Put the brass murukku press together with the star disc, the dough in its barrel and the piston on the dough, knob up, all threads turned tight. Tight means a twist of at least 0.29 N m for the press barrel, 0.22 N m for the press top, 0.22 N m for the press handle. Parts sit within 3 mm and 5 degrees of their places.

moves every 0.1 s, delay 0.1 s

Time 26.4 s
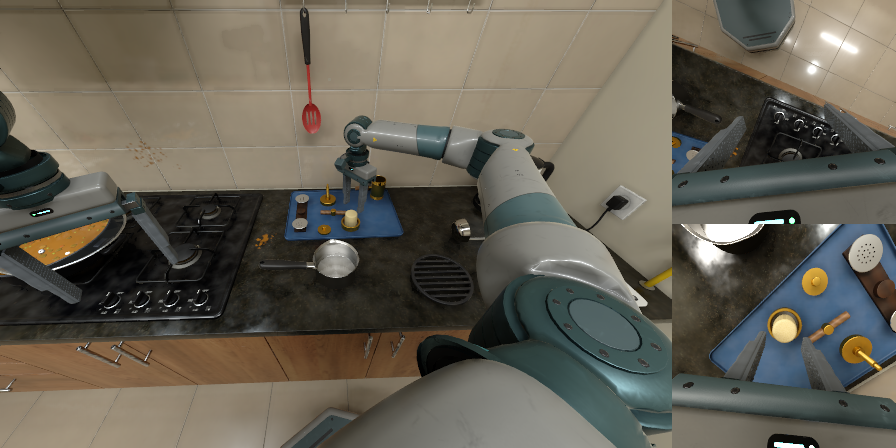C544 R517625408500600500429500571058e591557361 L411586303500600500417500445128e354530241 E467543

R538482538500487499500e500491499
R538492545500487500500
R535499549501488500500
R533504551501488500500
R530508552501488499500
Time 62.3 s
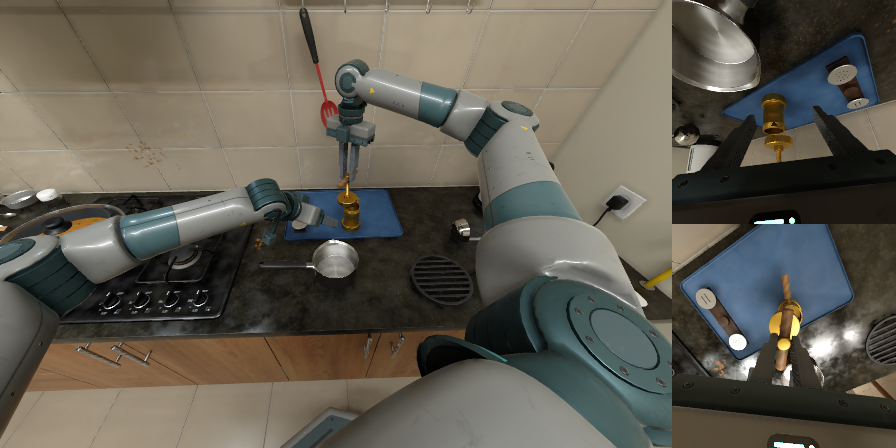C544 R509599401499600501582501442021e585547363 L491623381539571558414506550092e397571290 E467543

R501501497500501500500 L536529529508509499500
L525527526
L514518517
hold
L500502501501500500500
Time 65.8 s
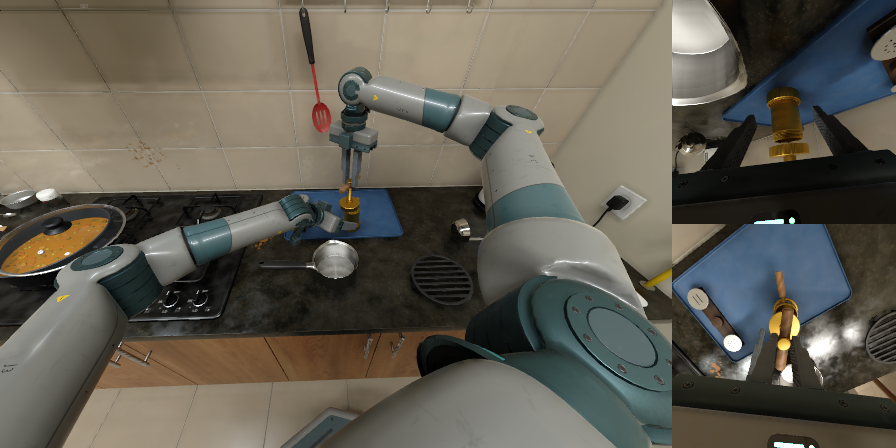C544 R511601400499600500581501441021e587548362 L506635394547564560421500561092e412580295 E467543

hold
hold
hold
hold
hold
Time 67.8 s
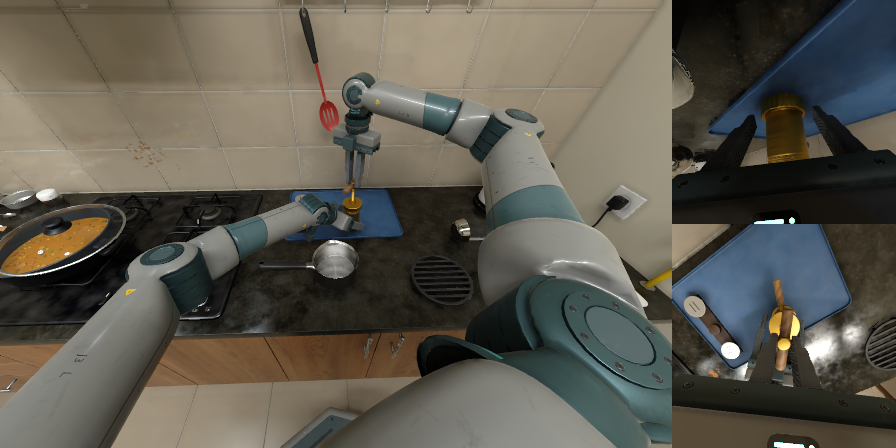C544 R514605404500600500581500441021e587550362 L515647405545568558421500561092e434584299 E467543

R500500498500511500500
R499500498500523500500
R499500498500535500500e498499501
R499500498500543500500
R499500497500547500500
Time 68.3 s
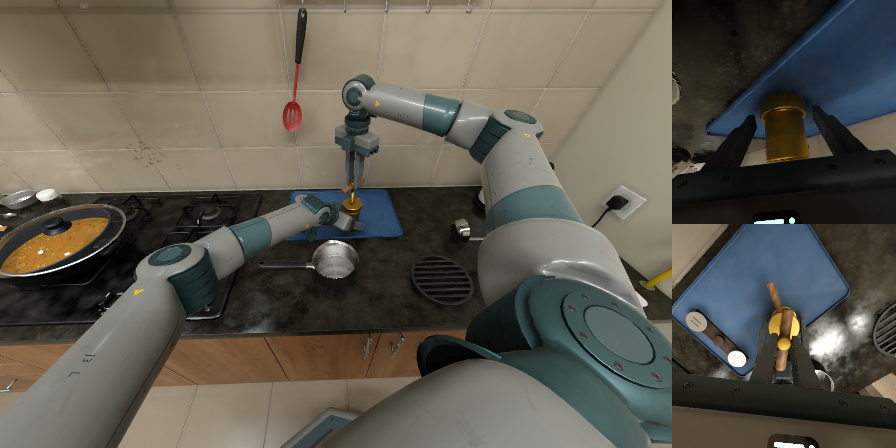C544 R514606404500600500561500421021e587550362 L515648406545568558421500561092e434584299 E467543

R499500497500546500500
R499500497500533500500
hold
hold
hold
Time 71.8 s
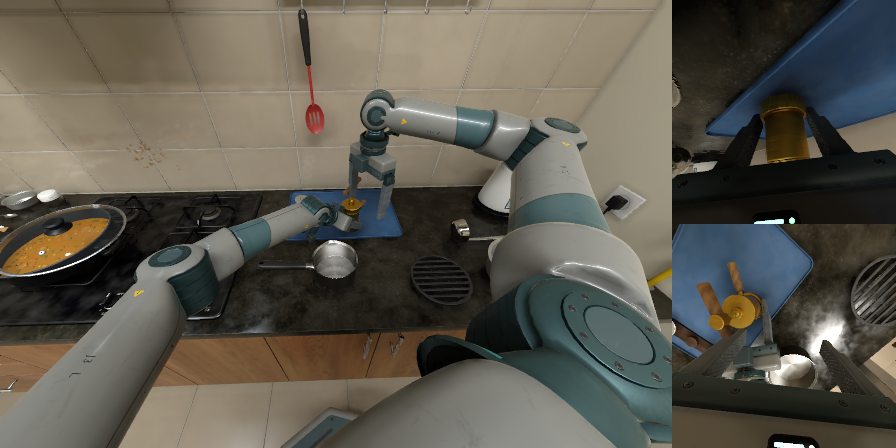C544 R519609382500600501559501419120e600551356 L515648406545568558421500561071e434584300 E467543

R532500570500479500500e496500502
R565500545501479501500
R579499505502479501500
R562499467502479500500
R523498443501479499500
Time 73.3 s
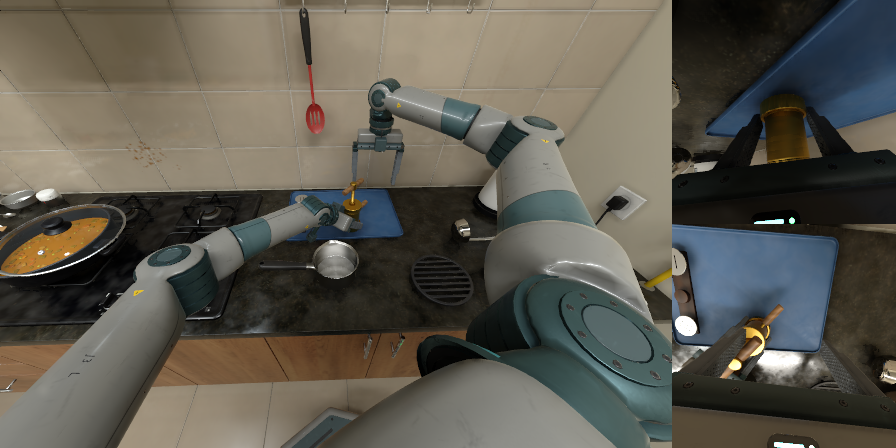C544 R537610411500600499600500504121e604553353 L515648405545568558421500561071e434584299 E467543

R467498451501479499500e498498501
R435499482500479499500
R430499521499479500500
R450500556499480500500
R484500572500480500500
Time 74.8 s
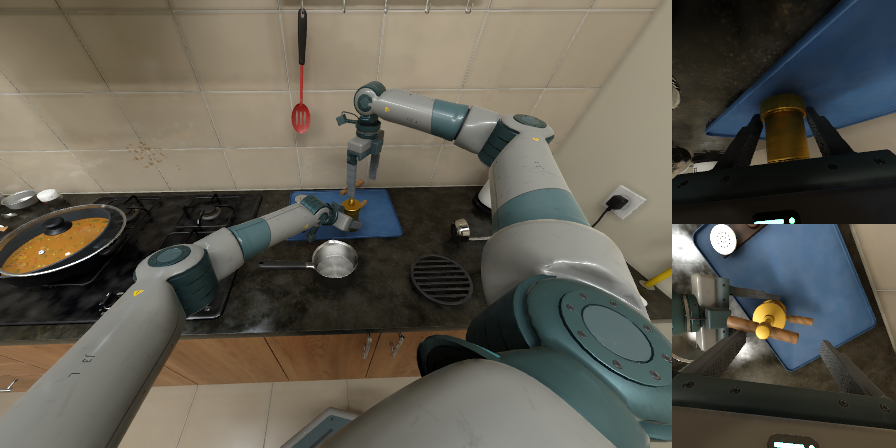C544 R515610411500600500556500583120e582551364 L515647406545568558421500561071e434584299 E467543

R515499560500482500500
R547499542501481500500
R556499504502481500500
R548498467502481501500e559502480
R514498442501480500500e548501482
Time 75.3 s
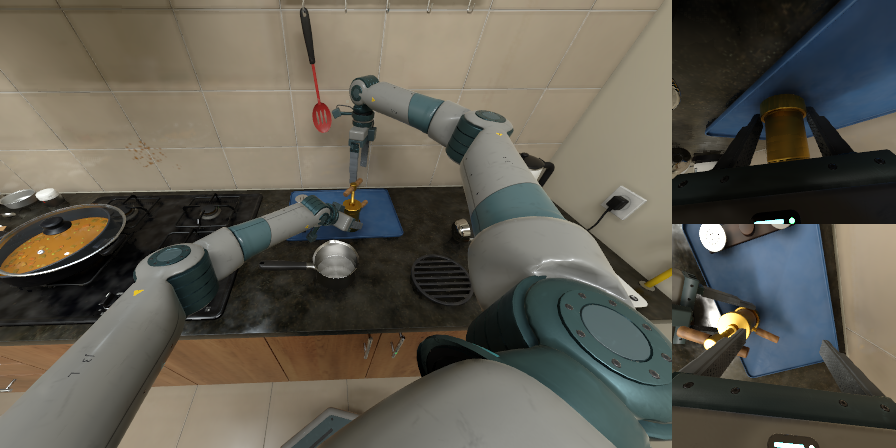C544 R523610429500600499533501594120e579552365 L515647405545568558421500561071e434584299 E467543

R473498435500479500500e516499494
R437499456499479499500
R418500492499479499500
R430500529499480500500
R460500555499481501500
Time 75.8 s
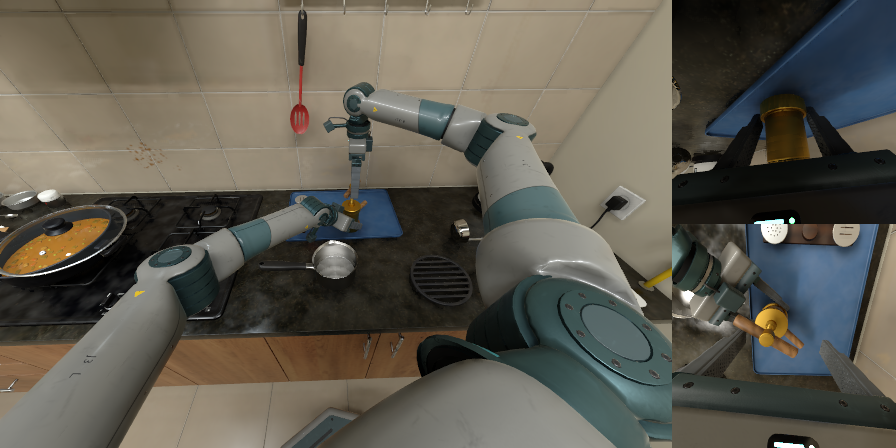C544 R508611413501600500499500600120e575552366 L515648406545568558421500561071e434584299 E467543

R498499559500481501500
R536499543501481501500
R555499513502480500500
R551499476502481500500
R533498448501482500500
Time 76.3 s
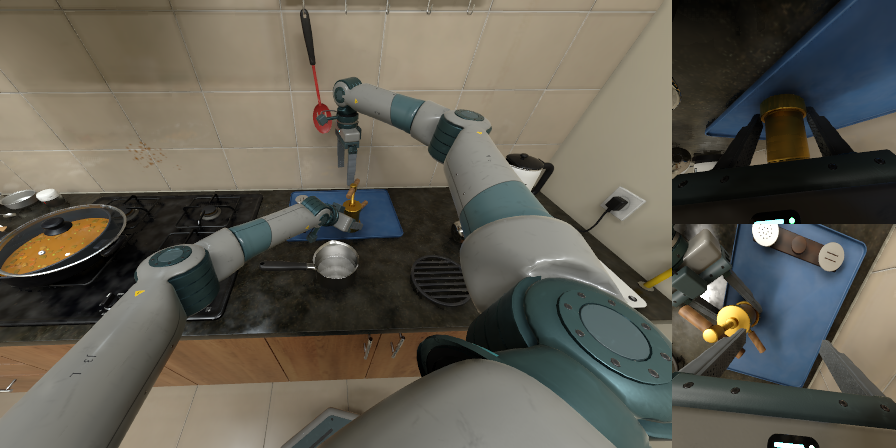C544 R511611430500600499473501596120e570552367 L515648405545568558421500561071e435584299 E467543

R495498435500482500500e536501488
R458499435500481500500e500498500
R429499463499479500500e458497513
R419499499499479499500
R443500537499479500500
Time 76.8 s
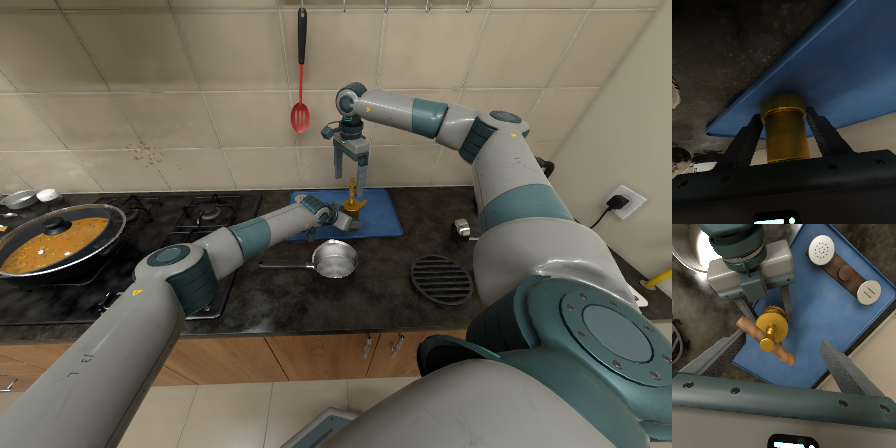C544 R503611409500600501444499583120e573551367 L515647406545568558421500561071e434584299 E467543

R478501557499479500500 L500498498
R524500548500480501500
R556499521501480501500
R560498482502480500500
R543498450501481500500
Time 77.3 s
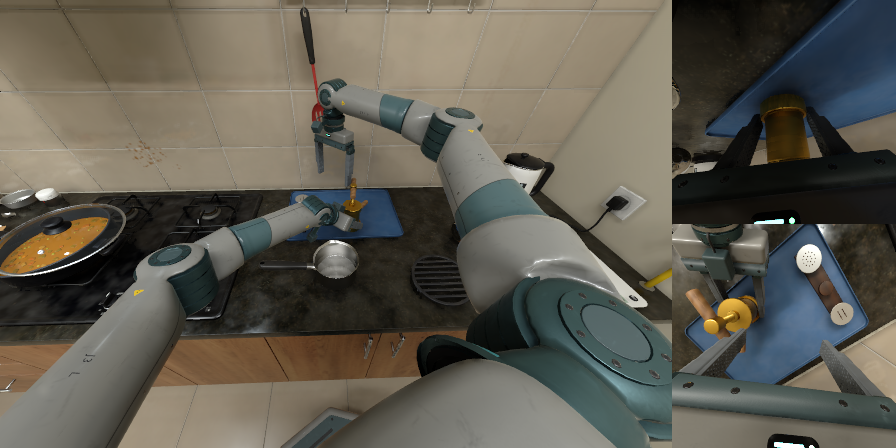C544 R501611424500600499423501564120e566551368 L516648405545568558421500561071e435584299 E467543

R516498433500482500500
R487499434499481500500
R468499447499483499500
R462500467499488499500 L500498498500500500500
R474500485
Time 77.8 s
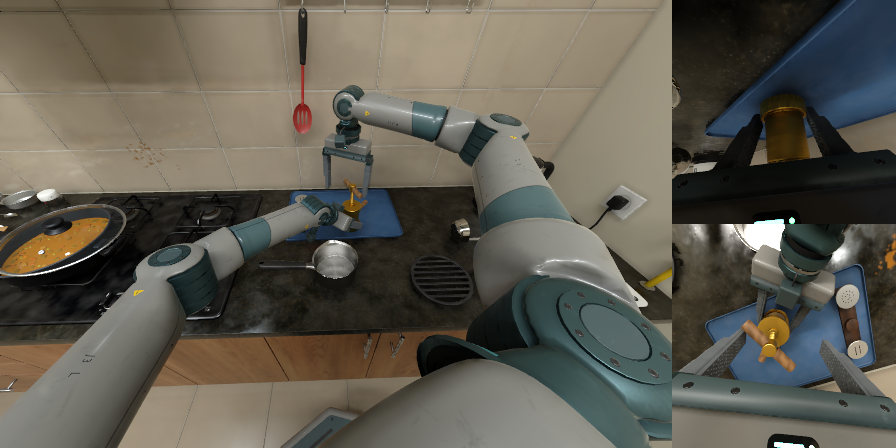C544 R504611401500600501408500538120e580552365 L515648406545568558421500561071e434584299 E467543

R501499497e502498499
R527499504
R542498512
R540499514
R526499511
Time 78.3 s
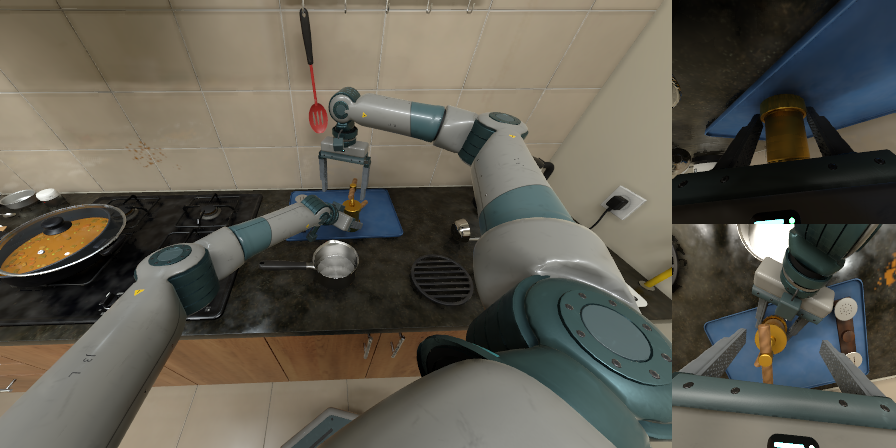C544 R508612401500600500407500536120e584552363 L515648406545568558421500561071e434584299 E467543

hold
hold
hold
hold
hold
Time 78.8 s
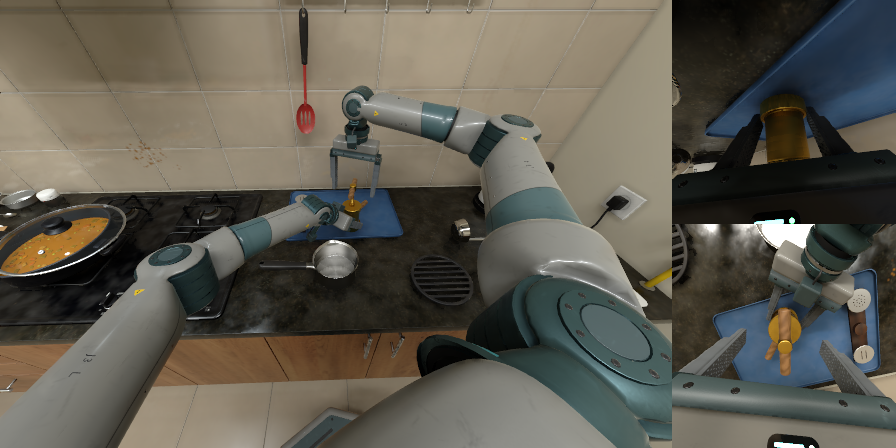C544 R514612404500600500407500536120e588552362 L515648406544568558421500561071e434584299 E467543

hold
hold
hold
L501497498
hold
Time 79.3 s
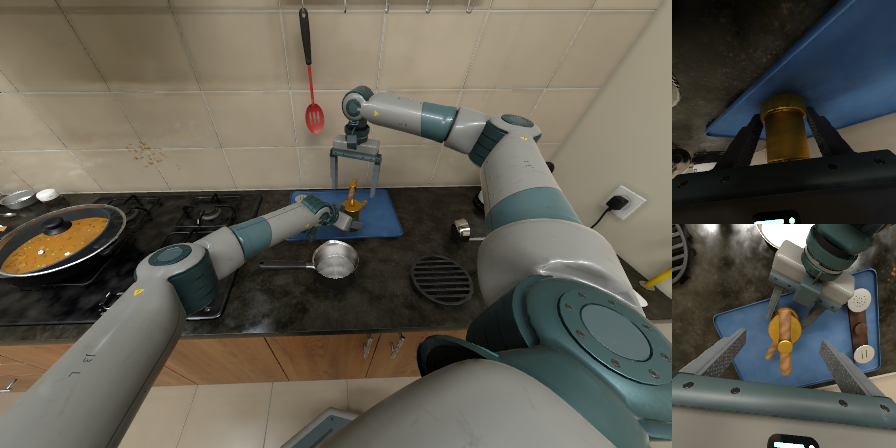C544 R514612404500600500407500536120e588552362 L515648406544568558421500561071e434584299 E467543

hold
hold
hold
hold
R499498498500496500500
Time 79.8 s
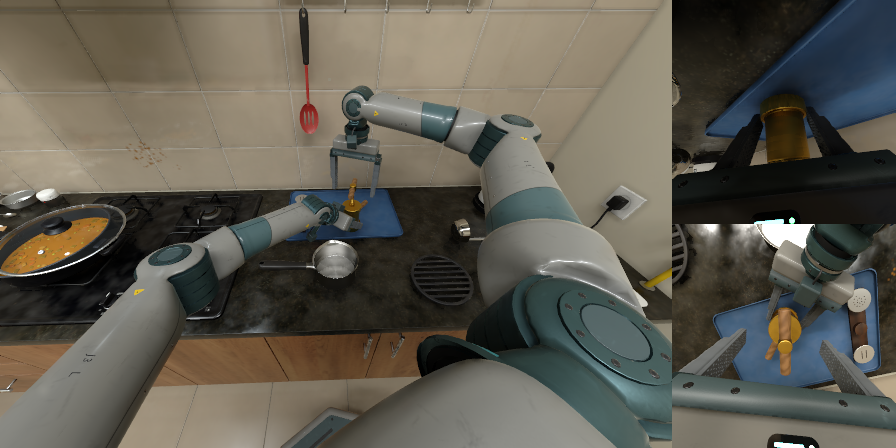C544 R514612404500600500407500536120e588552362 L515648405544568558421500561071e434584299 E467543

R499498498500491500500
R498498498500487501500
R498499498500486500500
R499499499501490500500
hold
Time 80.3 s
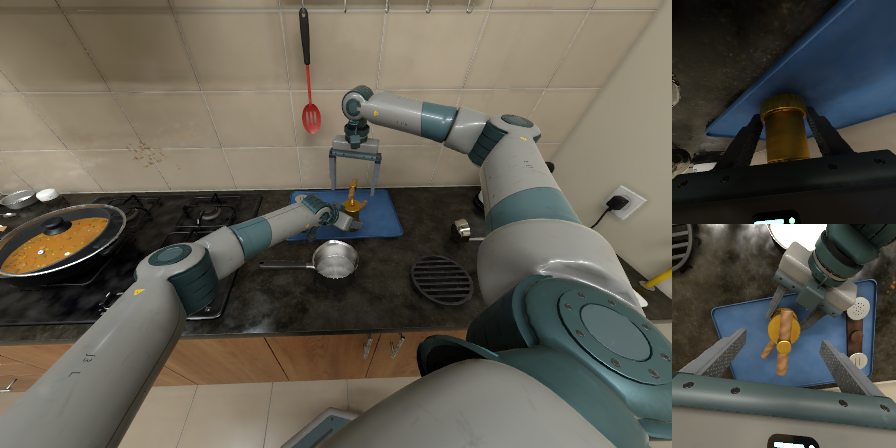C544 R514612404500600500403500524120e588552362 L515648405544568558421500561071e434584299 E467543

hold
hold
hold
R500498498500500500460
R500498498500500500460
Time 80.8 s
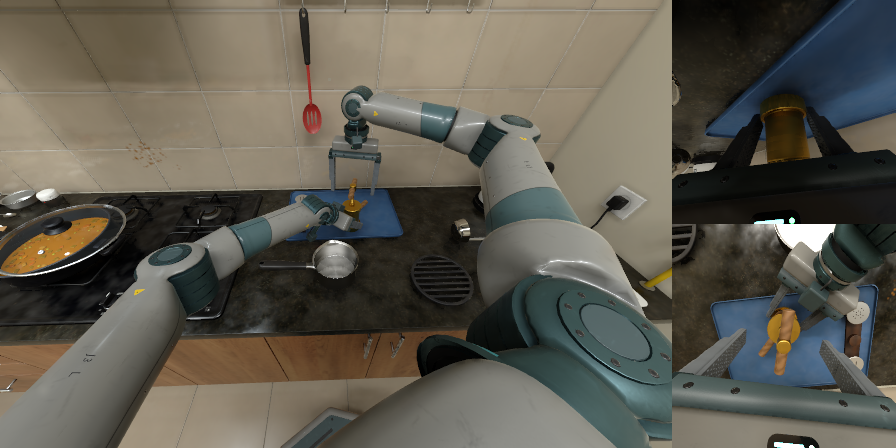C544 R513612404500600501402500519120e588552362 L515648405544568558421500561071e434584299 E467543

R500498498500500500460
R500499498500500500460
R500499498500500500460
R500499498500500500460
R500498498500500500464
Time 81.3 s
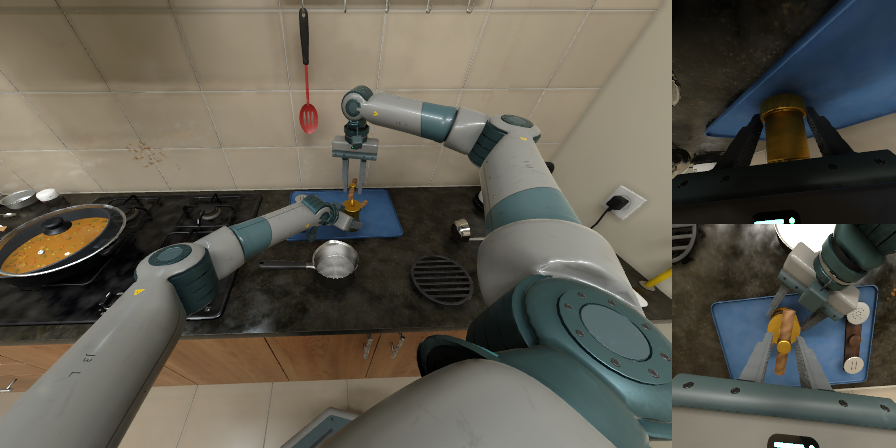C544 R513612404500600500402500519036e588552362 L515648405544568558421500561071e434584299 E467543

hold
R500498498500503500500
R500498498500510500500
R499498498500522500500
R499498498500539500500
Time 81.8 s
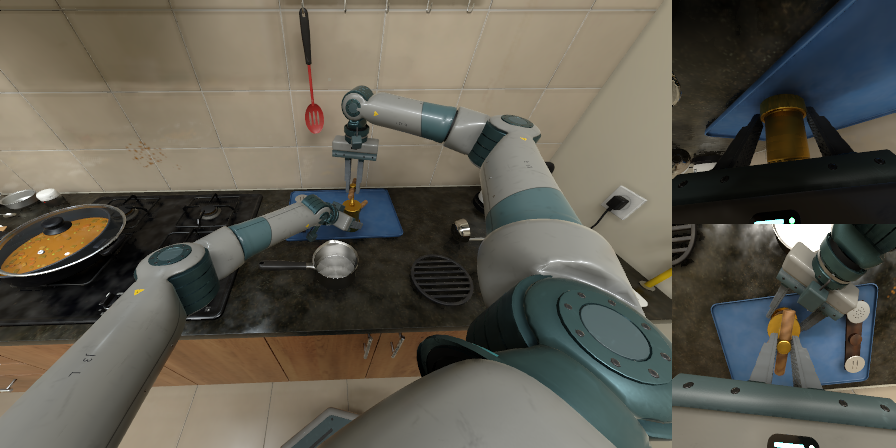C544 R514612404500600500403500523021e588552362 L515648405544569558421500561071e434584299 E467543

R499498498500553500500e497497501
R500499498500560500500
R500499498500563500500
R500499498500564501500
R500499498500564501500
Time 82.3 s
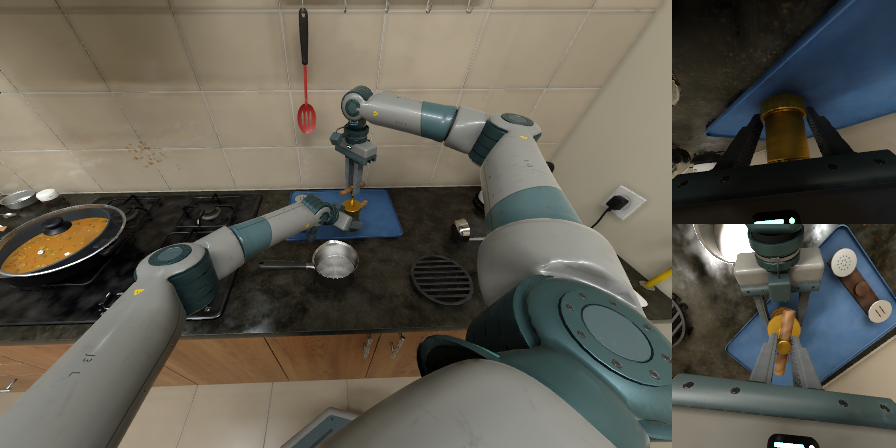C544 R513612404500600500443500582021e587552362 L515648405544569558421500561071e434584299 E467543

R500499498500564500500
R500498498500564500500
R500498498500564500500e499498500
R500498498500564500500
R500498498500564500500
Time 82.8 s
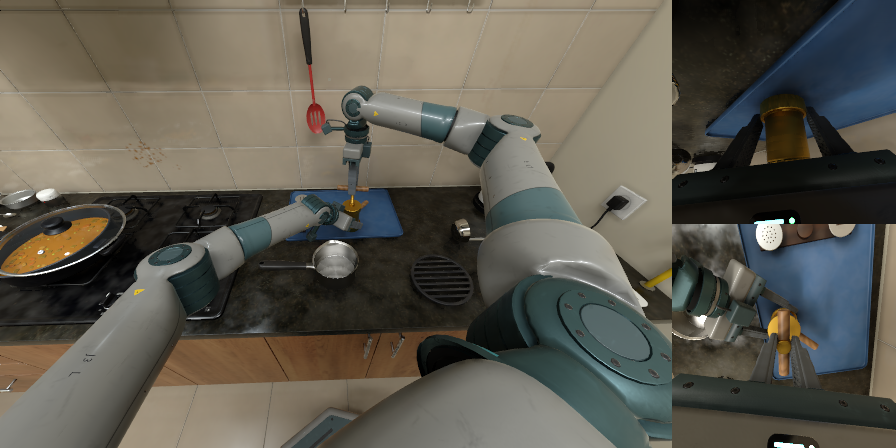C544 R514612404500600500534500594021e588552362 L515647405545569558421500561071e434583299 E467543

R499498498500562500500
R499498498500555500500
R499498498500547500500
R499498499500539500500 L500498498
R499498499500531501500
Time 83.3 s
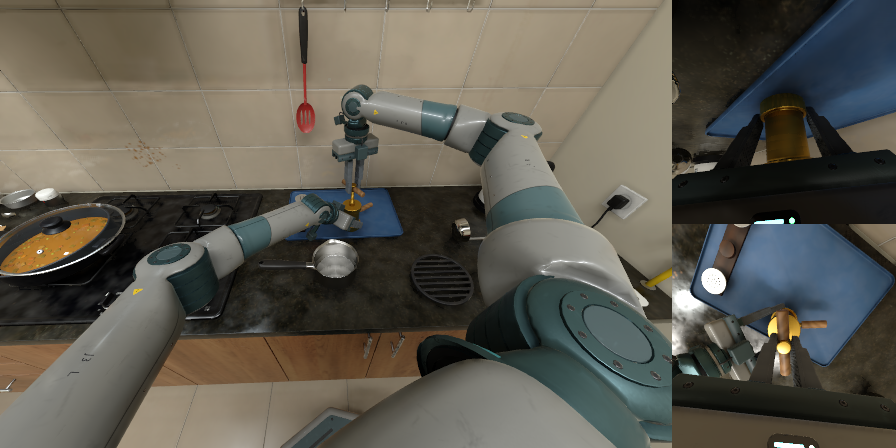C544 R513611404500600500593500537022e587551362 L515647405545568558421500562070e434583299 E467543

R500498499500520500500
hold
hold
hold
R500498498501495500530 L499499498500498500528
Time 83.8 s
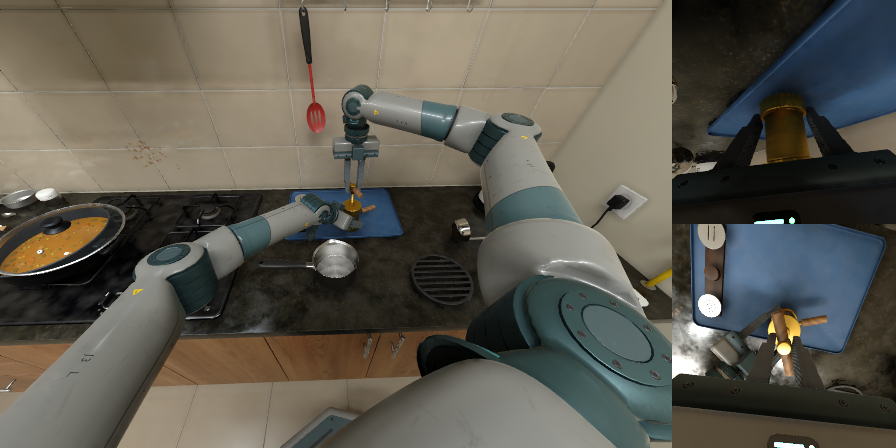C544 R513611404500600500599500512026e587551362 L515647405546568557422500562072e434583299 E467543

R500498498501489500500
R500497498500490500500e498498501
R499495498 L499497498
R499486499 L496492494
R500477499 L491485488
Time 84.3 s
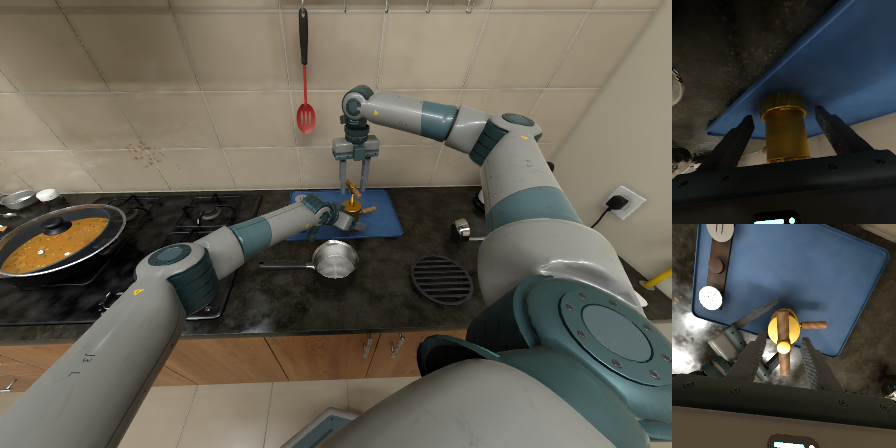C544 R513611404500600500597500523056e587551362 L515647405545568558421500561100e434584299 E467543

R502464499 L484473479
R507457499 L479463472
R519454501 L476454468
R533458503 L477450467
R548467505 L479448469
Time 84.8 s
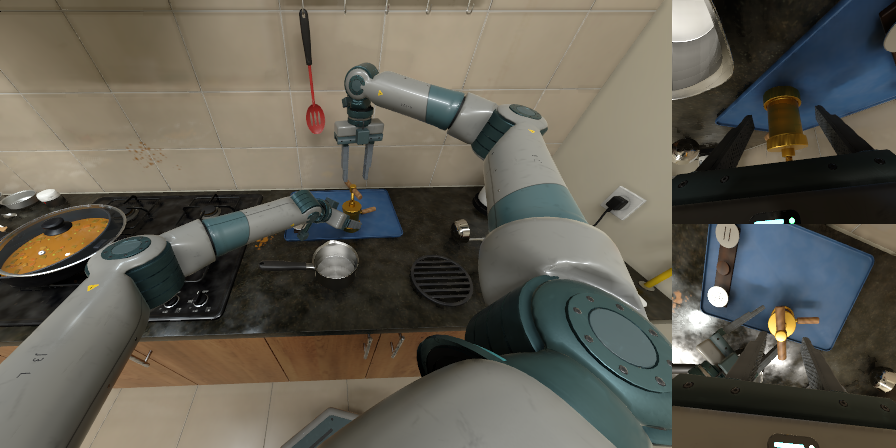C544 R517596405500600500597500523056e590546361 L508634396544568558420500561100e415574297 E467543

R555475506 L482449473
R551483506 L485456479e475478493
R541489505 L489465484e482484494
R526494502 L493479489e492491498
Re505498497 Le496495499
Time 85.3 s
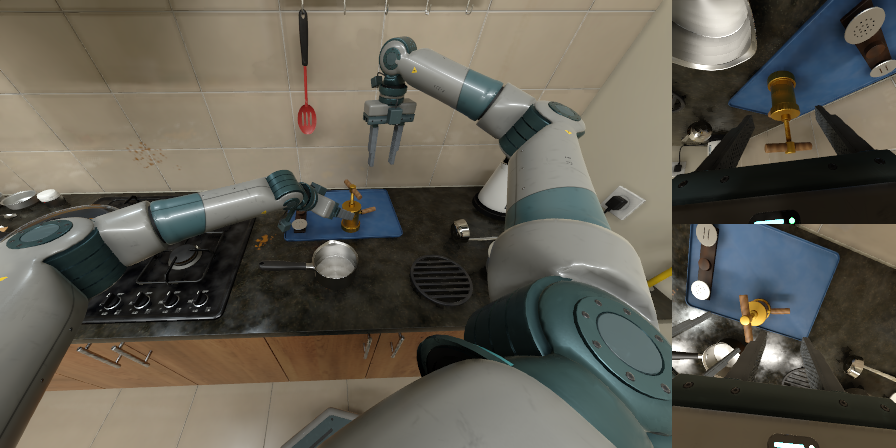C544 R537587408499600500597501523056e601545355 L500616387544568558421500561100e403564294 E467543

hold
hold
hold
hold
hold
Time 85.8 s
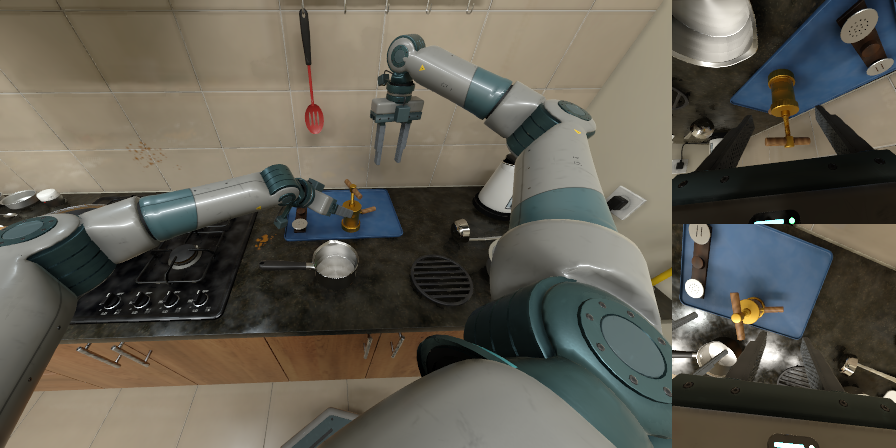C544 R539587408500600500597500523056e601544355 L500615386545568558421500561100e403563294 E467543

hold
hold
hold
hold
hold
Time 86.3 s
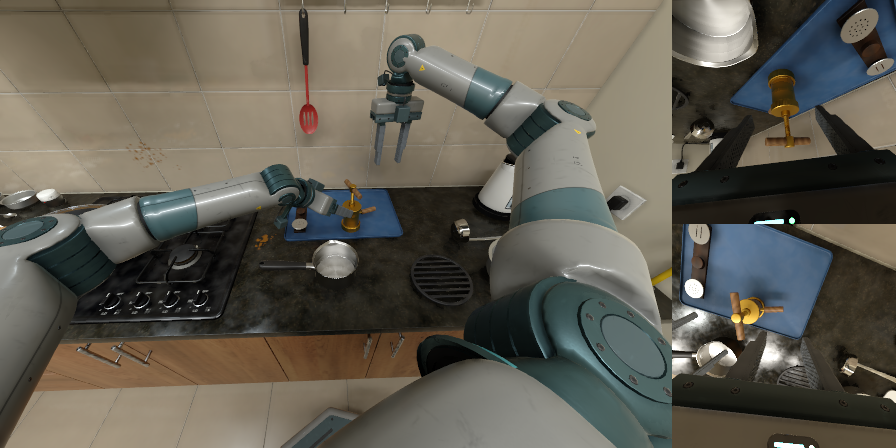C544 R539587408500600500597500523056e601544355 L500615386545568558421500561100e403563294 E467543

hold
hold
hold
hold
hold
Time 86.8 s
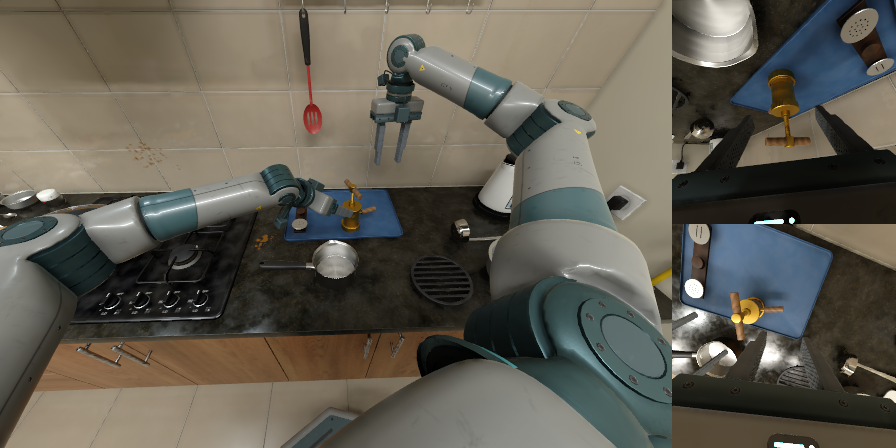C544 R539587408500600500597500523056e601544355 L500615386545568558421500561100e403563294 E467543

hold
hold
hold
hold
hold
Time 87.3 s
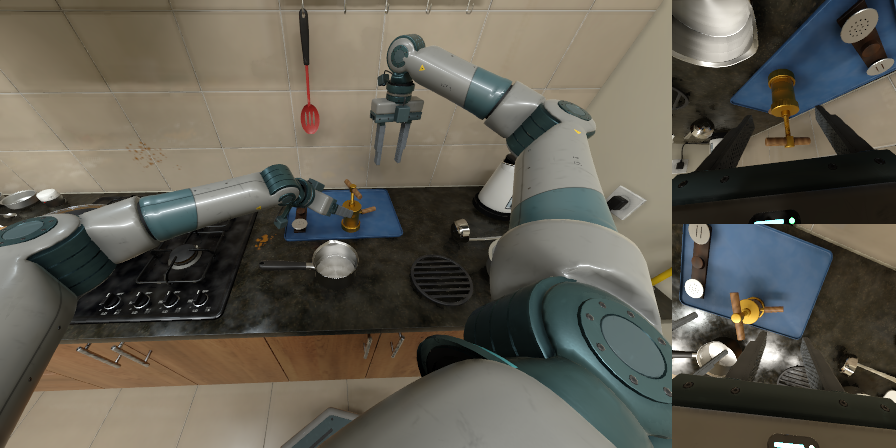C544 R539587408500600500597500523056e601544355 L500615386545568558421500561100e403563294 E467543

hold
hold
hold
hold
hold
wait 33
done
